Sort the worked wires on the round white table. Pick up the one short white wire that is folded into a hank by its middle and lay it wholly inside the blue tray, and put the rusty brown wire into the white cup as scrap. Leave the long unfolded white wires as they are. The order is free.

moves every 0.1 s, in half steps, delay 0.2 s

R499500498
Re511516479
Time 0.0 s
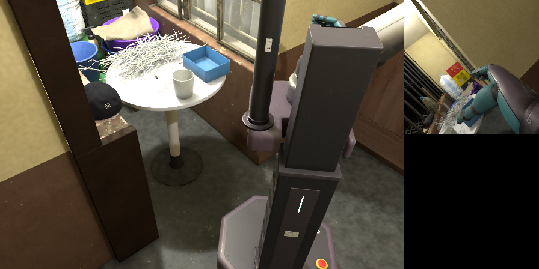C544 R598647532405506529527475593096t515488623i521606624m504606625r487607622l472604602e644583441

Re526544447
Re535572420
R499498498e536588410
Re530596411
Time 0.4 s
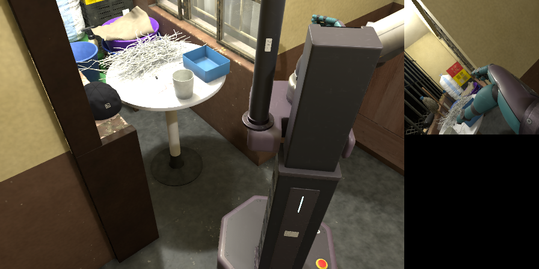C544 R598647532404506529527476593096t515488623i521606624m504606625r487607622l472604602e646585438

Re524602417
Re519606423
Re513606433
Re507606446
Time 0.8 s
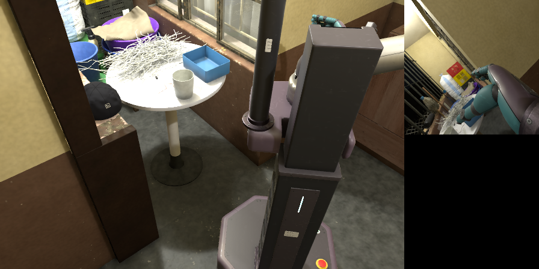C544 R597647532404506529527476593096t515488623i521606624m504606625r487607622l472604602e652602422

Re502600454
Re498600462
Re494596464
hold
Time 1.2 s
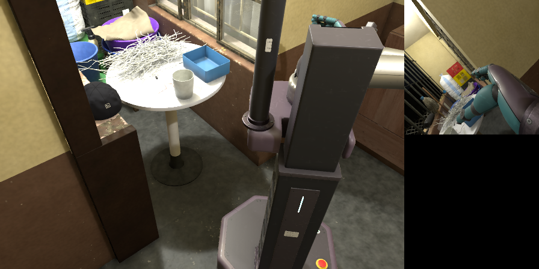C544 R598647532404506529527475593096t515488623i521606624m504606625r487607622l472604602e654621411

hold
hold
hold
hold
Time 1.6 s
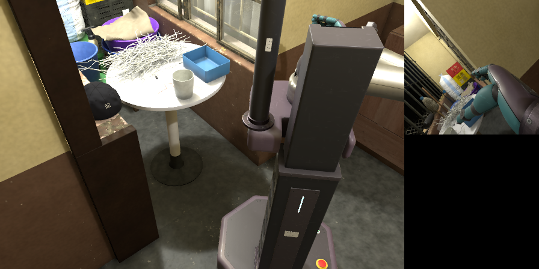C544 R598647532405506529527475593096t515488623i521606624m504606625r487607622l472604602e653633407

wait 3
R476510515495504496500
R451522527492508491500
R421536543486512485500e513580537
R406544553482514483500e505648551
R400544559481516481500
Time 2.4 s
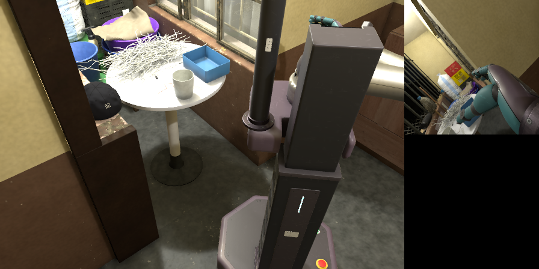C544 R594649534405509531528477593096t515488623i521606624m504606625r487607622l472604602e654635409

R392546566480520479500
R381546570482520478500
R381546563484518477500
R386550551482516478500
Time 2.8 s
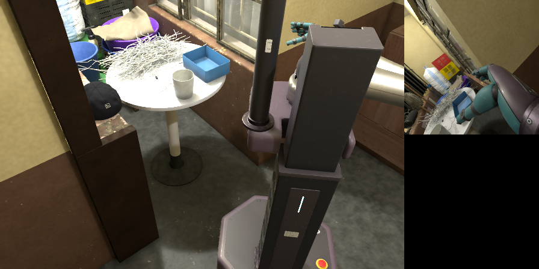C544 R575659545411525537534486593096t515488623i521606624m504606625r487607622l472604602e661640432

R383552543482516478500
R383554534480516479500
R380554526480516479500
R379552513483516480500e388480701
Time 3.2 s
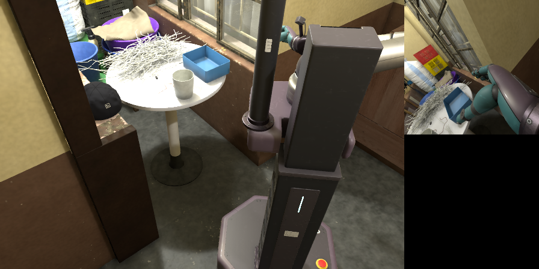C544 R557667554417538541541491591096t515488623i521606624m504606625r487607622l472604602e659624462

R376550500484514482500e376506681
R376550484485512483500e368522660
R377548474485510483500e355534640
R378546462487510487500e348546620
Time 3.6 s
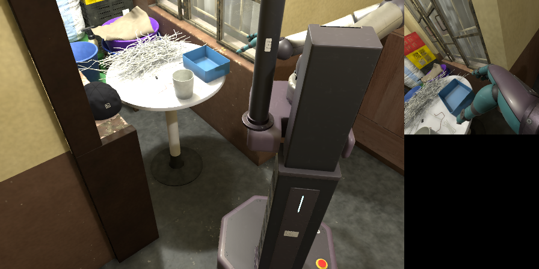C544 R536677558426551544548495587096t515488623i521606624m504606625r487607622l472604602e641619499

R381542455488510488500e346552601
R384542451491508489500e339554582
R384540451491508489500e340554565
R386542455491506489500e346554547
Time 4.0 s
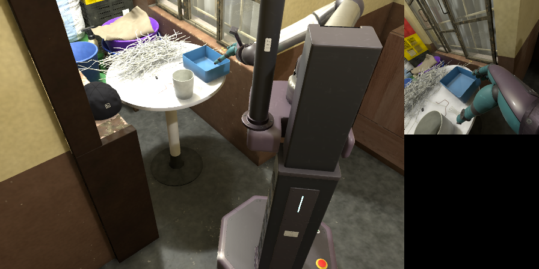C544 R514686553434561543554498584096t515488623i521606624m504606625r487607622l472604602e615626522

R392542461493506492500
R412538474495504496500
R435532486
R464518494
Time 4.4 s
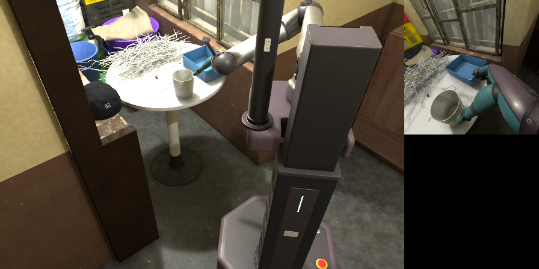C544 R494694545440567543557499582096t515488623i521606624m504606625r487607622l472604602e587636532

R486508497
R498500497
hold
hold
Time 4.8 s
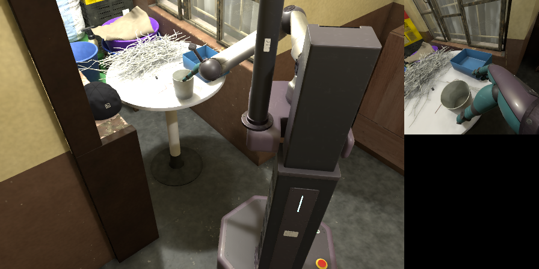C544 R485699543440568543558500581096t515488623i521606624m504606625r487607622l472604602e577640533

hold
hold
R503496498
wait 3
R491518508
R481536519
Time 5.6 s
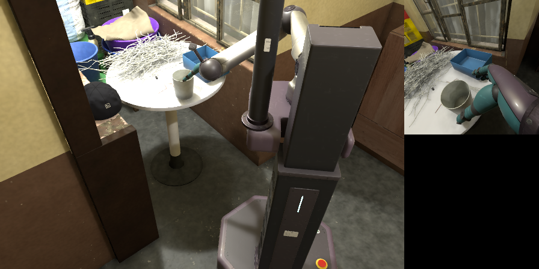C544 R485698543440568542558500581096t515488623i521606624m504606625r487607622l472604602e577639533

R472548527
R469548526
R468544524e472530496
R467540523e472528496
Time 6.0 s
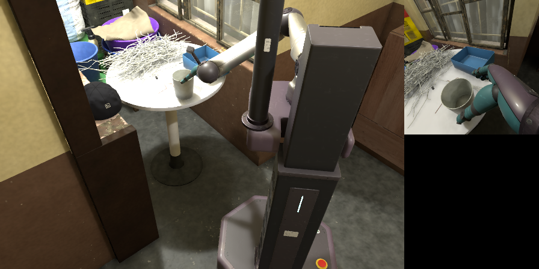C544 R482704546440568543558500581096t515488623i521606624m504606625r487607622l472604602e574642533

R469536521e474528495
R472532519
R483520510
R493510504
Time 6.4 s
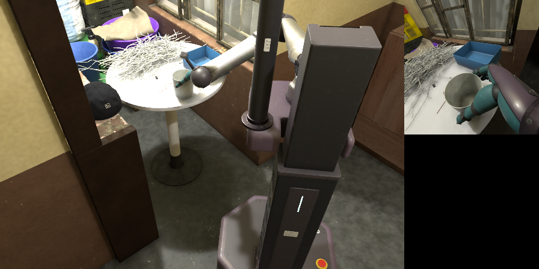C544 R476712551440568542558500581096t515488623i521606624m504606625r487607622l472604602e569647532

hold
hold
hold
Rt500510501i500490501m500490500r500490500l500493504
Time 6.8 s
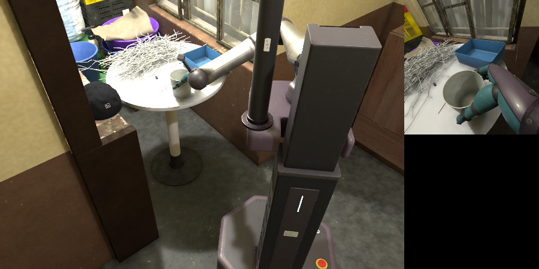C544 R474715553440568542558500582096t515488623i521606624m504606625r487607622l472604602e567649531

Rt500504501i500498501m500499500r500494500l500496502
Rt500511502i500494501m500495500r500492500l500494503
Rt500509502i500495501m500497500r500495500l500496502
hold
Ri500496500
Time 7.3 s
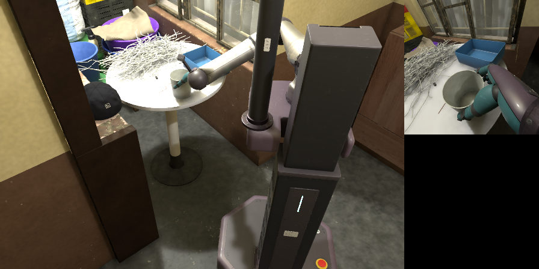C544 R474715553440568542558500581093t515493624i521601626m504601625r488598622l472596606e567649531

Ri500499500
hold
hold
R495494489
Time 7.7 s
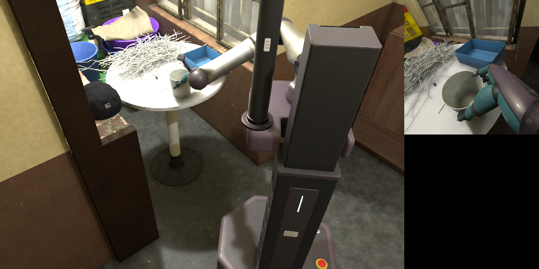C544 R474715553440568542558500581091t515492624i521598627m504598625r488595622l472595607e567649531

R489492478
R480492468
R478496464
R483500468
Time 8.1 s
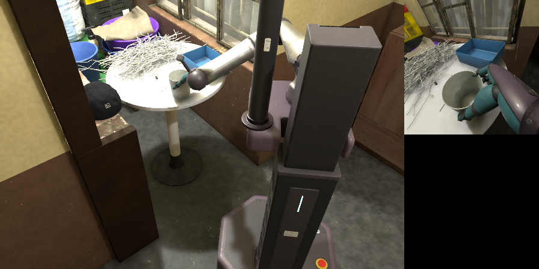C544 R472714550440568542558500582090t514493624i521598626m504598625r488595622l472595607e566649531

R488504477
Rt502511502
hold
hold
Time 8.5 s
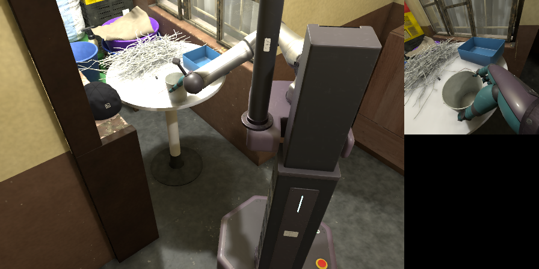C544 R469714546440568543558500581090t514493624i521598626m504598625r488595622l472595607e561650531

Rt501508502i499500500
Rt500502501i500499500
Rt500499500i500501500m500501500r500501500l500501500
Rt500497499m500504500r500504500l500503499
Rt500497499m500506500r500506500l500504498
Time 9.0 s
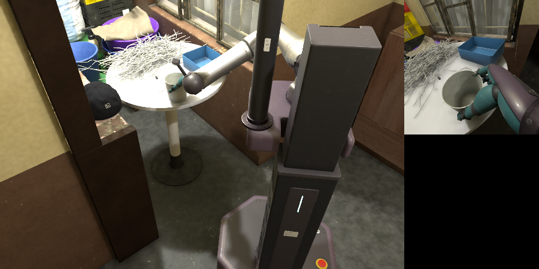C544 R469714545440568542558500581091t515493624i521599626m504598625r488595622l472595607e561650530

Ri500501500l500504498
R501498497
hold
Rt500499500i500502500m500503500r500505500l500504498
